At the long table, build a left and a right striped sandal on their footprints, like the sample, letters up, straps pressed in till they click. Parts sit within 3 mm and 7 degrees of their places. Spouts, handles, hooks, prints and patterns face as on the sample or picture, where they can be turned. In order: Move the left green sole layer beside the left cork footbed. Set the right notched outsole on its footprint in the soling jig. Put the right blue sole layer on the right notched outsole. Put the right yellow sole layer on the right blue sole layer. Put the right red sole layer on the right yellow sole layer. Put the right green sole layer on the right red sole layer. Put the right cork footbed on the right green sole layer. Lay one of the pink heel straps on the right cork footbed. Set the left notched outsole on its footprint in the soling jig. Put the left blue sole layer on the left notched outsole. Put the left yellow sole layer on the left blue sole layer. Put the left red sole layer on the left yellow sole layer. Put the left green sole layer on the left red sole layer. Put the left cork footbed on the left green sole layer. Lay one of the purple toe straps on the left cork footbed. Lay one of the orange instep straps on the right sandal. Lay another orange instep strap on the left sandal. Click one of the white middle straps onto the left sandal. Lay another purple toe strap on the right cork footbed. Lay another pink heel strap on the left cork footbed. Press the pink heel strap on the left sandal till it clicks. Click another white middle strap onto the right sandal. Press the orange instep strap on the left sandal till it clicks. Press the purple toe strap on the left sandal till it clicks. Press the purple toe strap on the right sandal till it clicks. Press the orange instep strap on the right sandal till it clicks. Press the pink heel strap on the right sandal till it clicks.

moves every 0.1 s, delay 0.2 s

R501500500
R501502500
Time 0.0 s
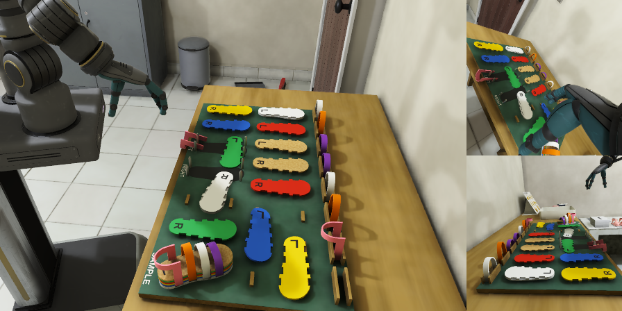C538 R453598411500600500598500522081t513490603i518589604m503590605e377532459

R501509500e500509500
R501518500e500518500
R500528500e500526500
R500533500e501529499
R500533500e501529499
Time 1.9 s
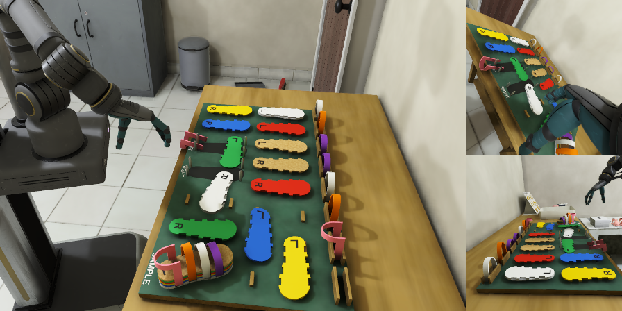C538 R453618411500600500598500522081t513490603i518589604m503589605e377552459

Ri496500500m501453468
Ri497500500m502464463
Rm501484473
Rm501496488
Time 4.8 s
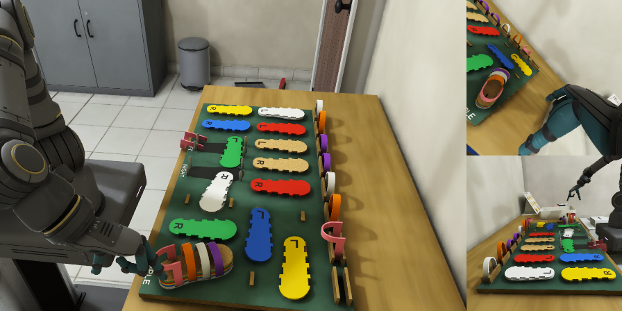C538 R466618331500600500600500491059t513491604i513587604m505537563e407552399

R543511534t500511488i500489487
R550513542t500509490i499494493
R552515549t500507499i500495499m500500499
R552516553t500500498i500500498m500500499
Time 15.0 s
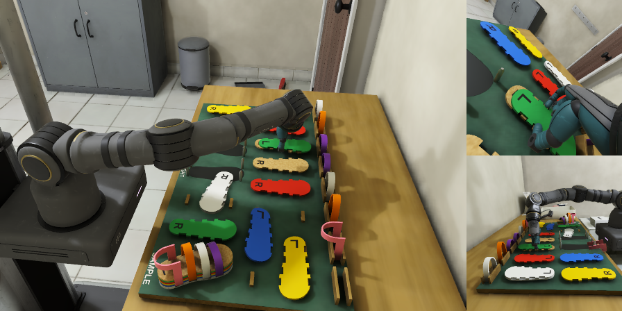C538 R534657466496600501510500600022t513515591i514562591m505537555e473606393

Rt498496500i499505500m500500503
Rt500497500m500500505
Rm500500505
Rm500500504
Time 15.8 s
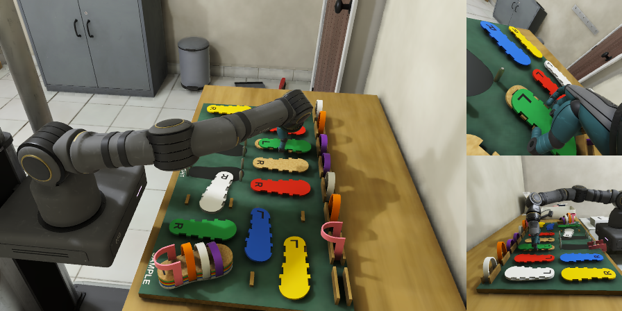C538 R534656466496600501510500600031t513509591i513569591m505537562e473606393

R495481494500512500500
R491484490500520500500
R486487485499529500500
R482492481498537500500
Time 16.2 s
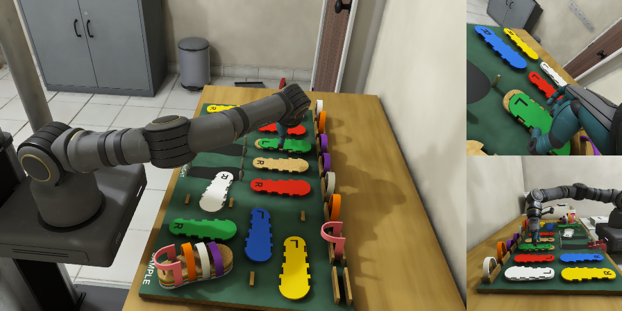C538 R533651464496600501520500598031t513509591i513569591m505537562e471601389

R478496477498542500500
R476499474499545500500
R474501472499546500500
R472502470499547500500
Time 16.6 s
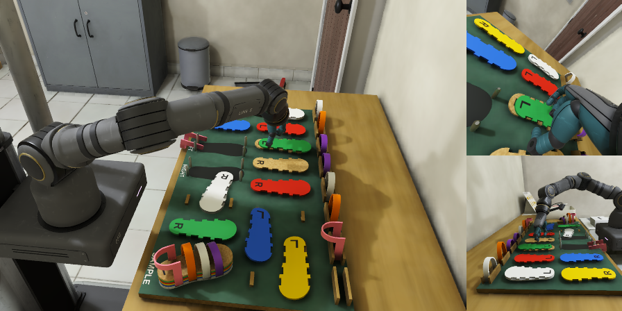C538 R529649459497600500553502585031t513509591i513569591m505537562e465589383

R470501467499548500500
R469499465499548500500e439449547
R467497461499549499500e440461543
R464496458499549499500
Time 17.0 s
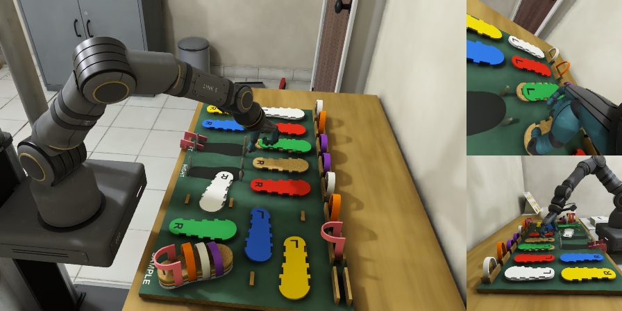C538 R520651451497600500587503550031t513509591i513569591m505537562e449567390

R459496454499547498500
R455496450499543498500
R454498449499536498500
R457501452499527498500
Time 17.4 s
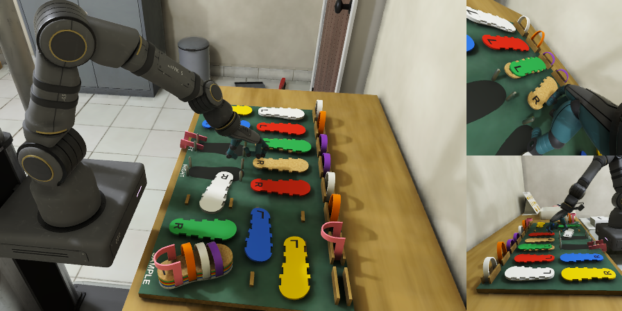C538 R508650438498600500600502502031t513509591i513569591m505537562e431556402

R465504461499518499500
R475508472499511500500
R485508483
hold
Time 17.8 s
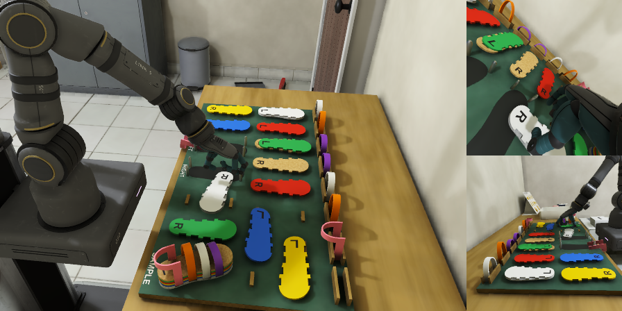C538 R496650424500600501596500473031t513509591i513569591m505537562e415553404

hold
R499501499
hold
hold
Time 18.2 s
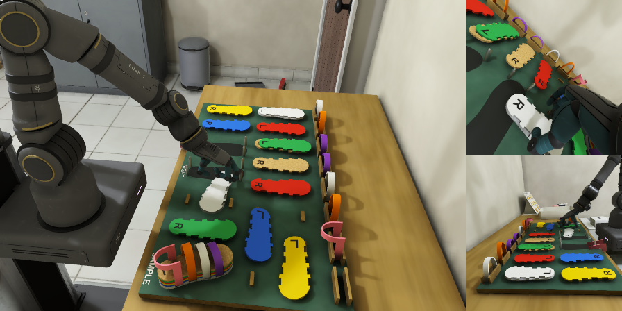C538 R493652421500600500595500470031t513509591i513569591m505537562e413553404

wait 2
R501504499
R501508499
R501514499
R500518500
R500517500
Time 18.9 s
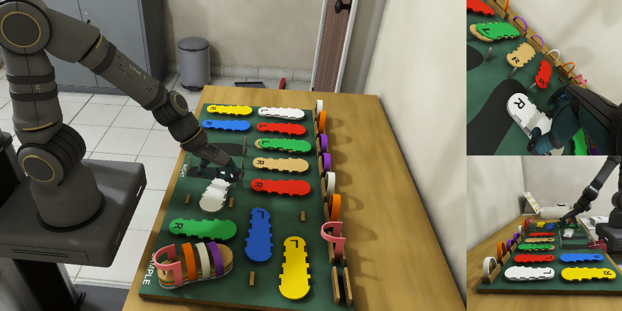C538 R493653421500600500595500470031t513509591i513569591m505537562e414553404

R500513500
R500508499
hold
hold
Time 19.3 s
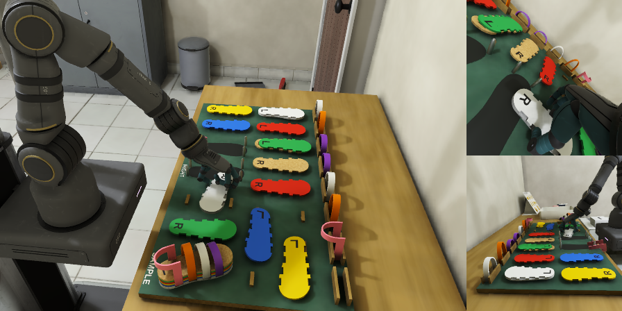C538 R493658421500600500595500470031t513509591i513569591m505537562e419553404

hold
hold
Rt500502500i500497500
Rt501508500i501492500
Rt501512500i501488500
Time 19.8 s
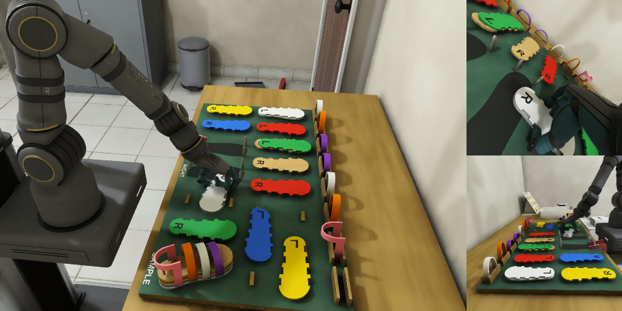C538 R493659421500600500595500470030t513510591i513569591m505537562e420553403

Rt502512500i502488500
Rt501504500i500500499
Rt500500498i500498498m500500499
Ri500496498m500500497
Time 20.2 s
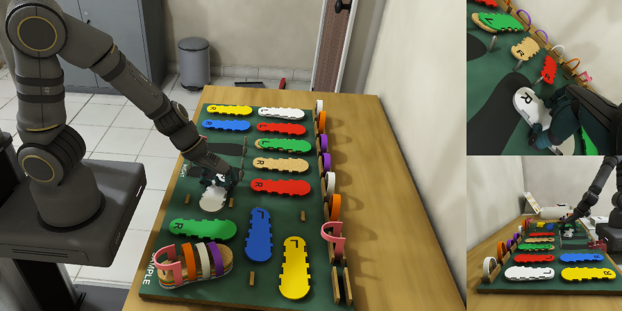C538 R493659421500600500595500470021t513516592i514562593m505537562e420553403

R501498500t500500499i501495499
R501495500t500503499m500500497
R501489500i501496499m500500497
R500484499500499500500t500504499
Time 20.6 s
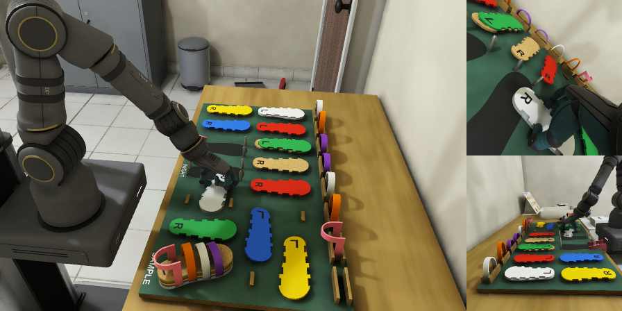C538 R493659421500600500595500470022t514515591i514562591m505537559e420553403

R500480499500498500500m500500497
R500477500500496501500
R500476502500492503500
R500477504500488504500i500495499m500501498
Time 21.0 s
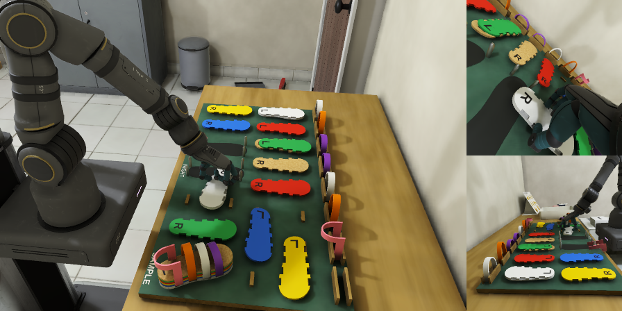C538 R493653421500600500596500472021t514515591i514562592m505537556e414553404

R500479505500483505500
R499482506500478506500
R499486508500474507500
R498490508500471507500
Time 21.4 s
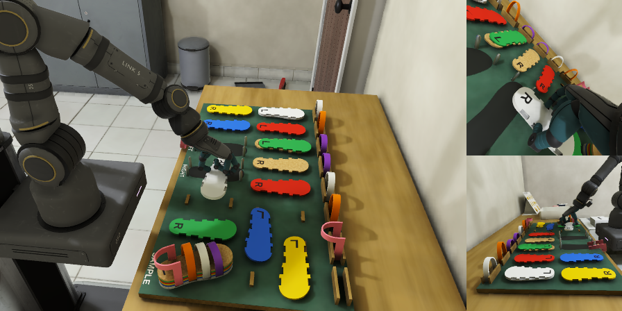C538 R492647422495600499599504483022t514515591i514562592m505538554e409553404

R498494509501468507500
R498496509502467506500
R497498510503465506500
R497499510504464505500
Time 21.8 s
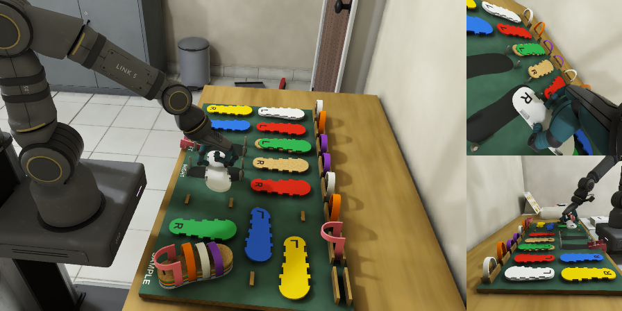C538 R491644425488599497598512513022t514515591i514562592m505538554e407552402

R497499511505460504500
R497499512506457502500
R496499513507455501500
R495499514508453499500
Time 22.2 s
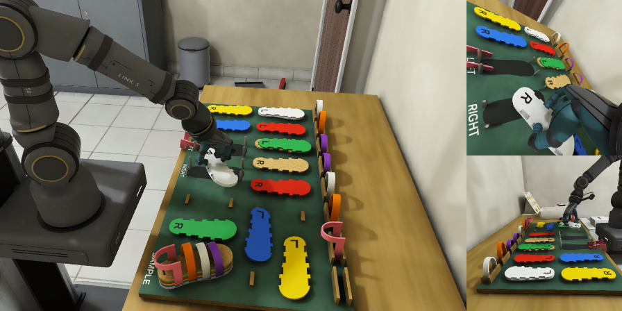C538 R490644428484599495585516550022t514515591i514562592m505538554e411552400

R495500513509453497500
R495501513509453495500
R496504511509457493500
R496508510508462492500
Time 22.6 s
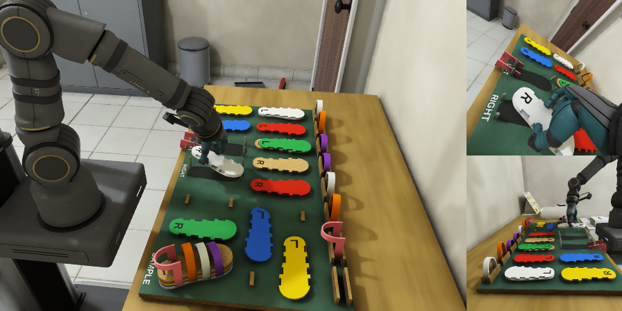C538 R488644432487599496546509588022t514515591i514562592m505538554e419553402

R496511507506471493500
R497512505504480495500
R498510502
hold
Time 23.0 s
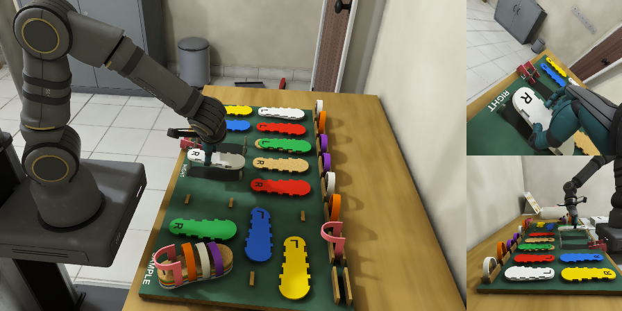C538 R487647435495600500513501599022t514515591i514562592m505538554e426555404

hold
hold
hold
R500501500500500498500
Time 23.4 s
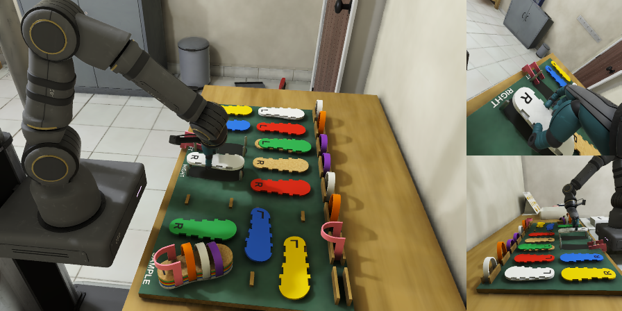C538 R487649436496600501509500600022t514515591i514562592m505538554e427555404

R500503501500499496500
R500507501
R501512500
R501519500
R501524499
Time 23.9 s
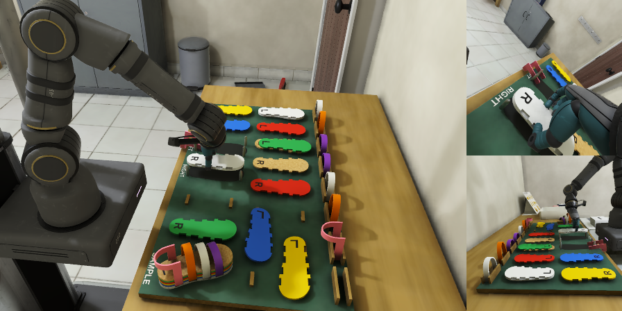C538 R487650436500600500508500600022t514515591i514562592m505538554e427555404

R500523499
R500518499
hold
R500505499
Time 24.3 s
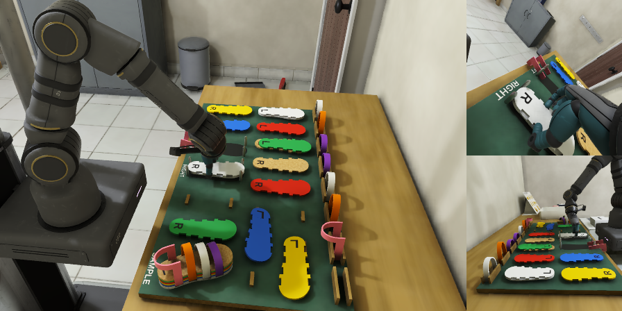C538 R487657436500600500508500600022t514515591i514562592m505538554e431556405

hold
hold
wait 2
Rt499502499i501496498
Rt500501500i500499500
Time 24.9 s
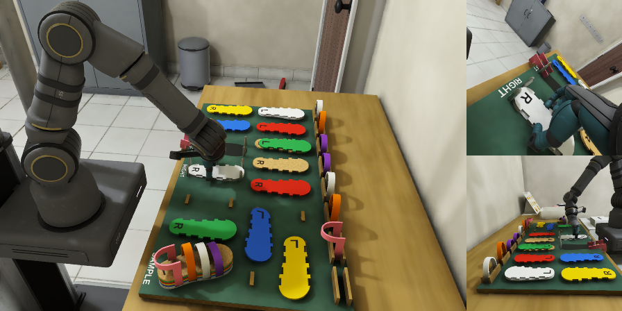C538 R487659436500600501508499600022t514515591i514562592m505538554e433557405

Rt500499500i500501500
Rt500498500
Rt500497500i500503500
Rt500497500
Rt499495500i499506500m500500501
Rt498497500m500499504
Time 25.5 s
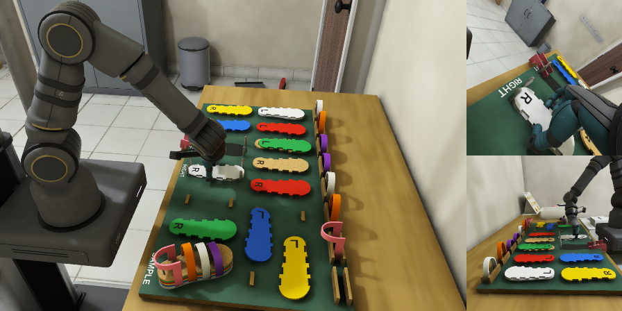C538 R487659436500600500508500600024t513514591i514563592m505538554e433557405

Rt499498500m500500505
Rm500500505
Rm500500505
R500497500
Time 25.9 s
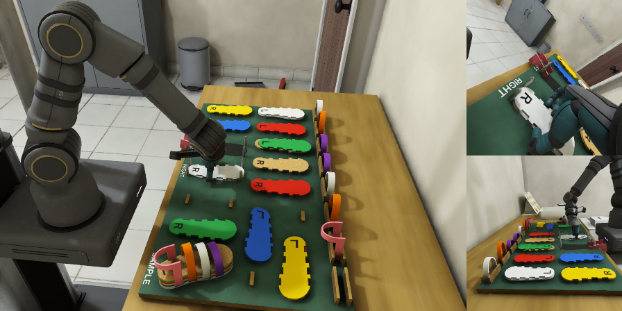C538 R487659436500600500508500600031t512510591i513569592m505537558e433557405

R500493501
R501488505
R502485512
R503486524
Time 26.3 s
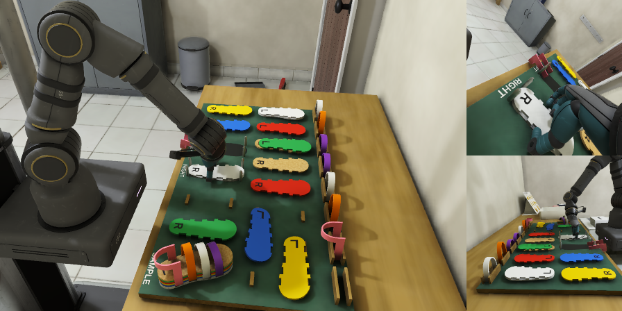C538 R487658436500600500508500600031t512509591i513569592m505537562e432557405

R503488537
R504491551
R505493560
R506494567
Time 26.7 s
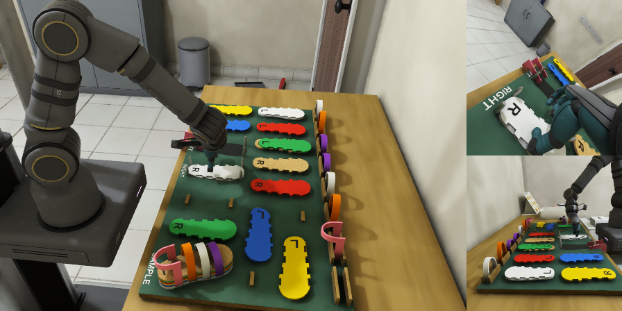C538 R488654442500600500508500600031t512509591i513569592m505537562e430556406

R506495570
R506494572
R506495572
R505495567
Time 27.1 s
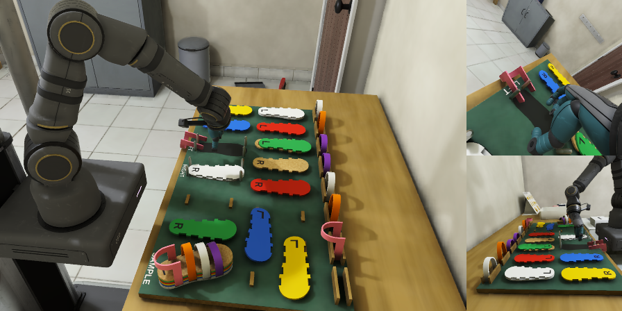C538 R489652461500600500508500600031t512509591i513569592m505537562e433558411

R505497559
R504499544
R503500531
R501501517500501500500
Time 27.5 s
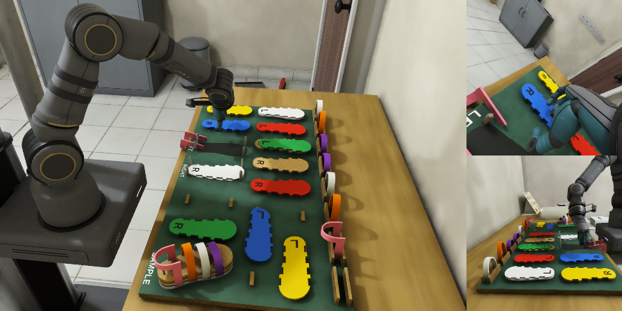C538 R491651482500600500508500600031t512509591i513569592m505537562e437562419

R500500508
hold
hold
hold
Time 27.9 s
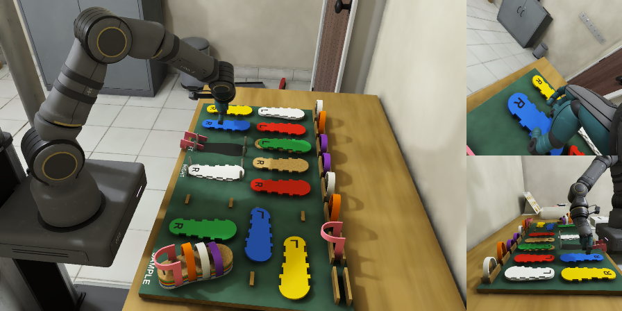C538 R492651490500600500509500600031t512509591i513569592m505537562e439564423

hold
R501503498
R501508498501500499500
R500514498
R500518499e505505505
R500516499
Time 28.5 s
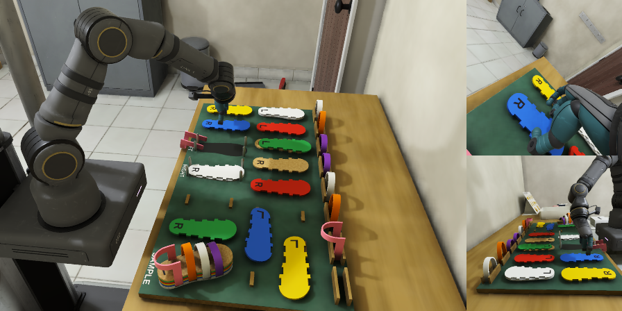C538 R492652491500600500509500600031t512509591i513569592m505537562e440565423

R501513499
hold
hold
hold
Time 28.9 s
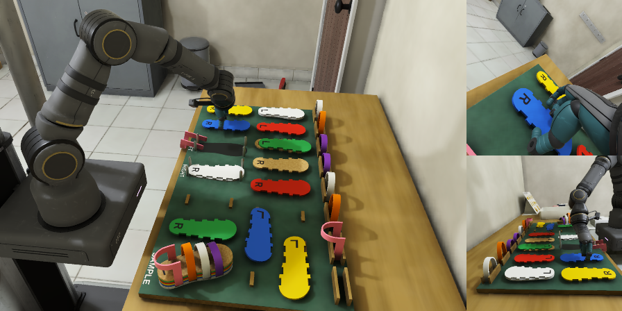C538 R492657490500600501509499600031t512509591i513569592m505537562e441566424

hold
Rt500502500i500498500
Rt501508500i501493500
Rt502511500i502488500
Rt502512500i501488500
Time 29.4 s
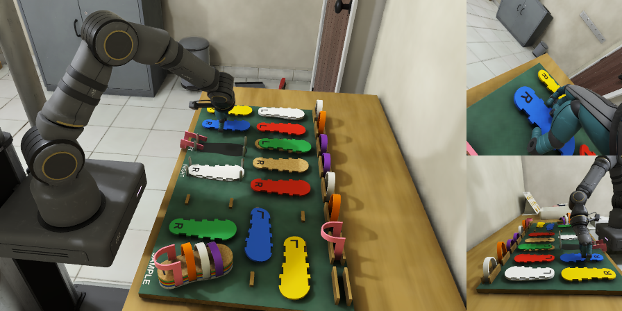C538 R492658490500600501509499600030t512510591i513569592m505537562e441566425

Rt501504500i500500499
Rt500500499i500498498m500500499
Rt500500498i501497498m500500497
R500498499t500501499i501495499
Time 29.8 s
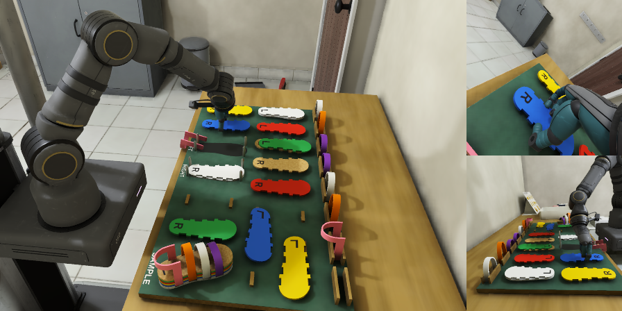C538 R492658490501600501509499600021t513516592i513562593m505537562e441566424

R500494499t500503499i501495499m500500497
R500489499m500500497
R500483497t500504499
R499478491m500500497
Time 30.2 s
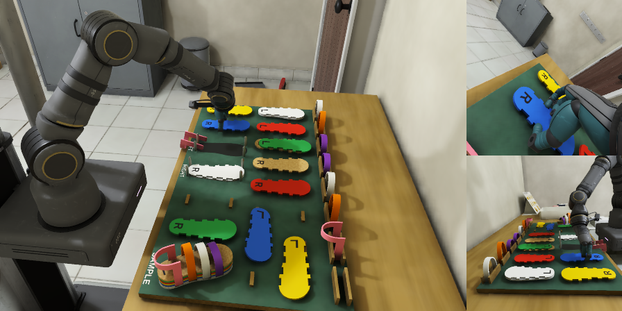C538 R492657490500600501509499600022t513515591i514562591m505537559e441566424

R499476483500500501500
R498478470
R497482459
R496487448500500501500
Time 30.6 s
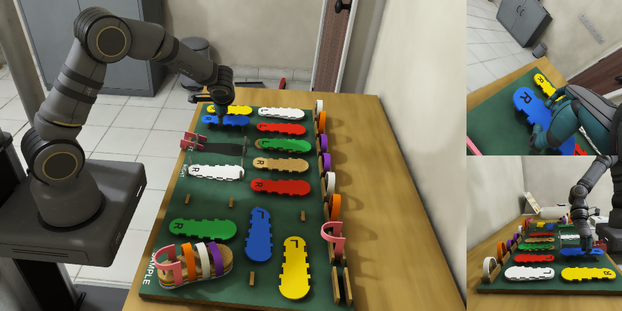C538 R492652489501600501509499600022t513515591i514562592m505537556e439564422

R495492440500500501500
R494496433500500502500
R494498429
R494500427500500502500
